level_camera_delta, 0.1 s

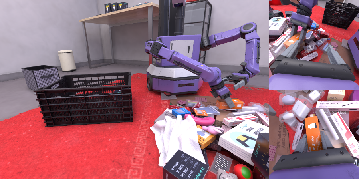R 518 350 674, 57 82 -6, -10 0 -99, 44. L 580 285 796, -88 36 -31, -31 7 95, 94. Camera 461, -1 34 94, 100 4 0

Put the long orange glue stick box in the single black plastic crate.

R495457506500500500484 L500500500
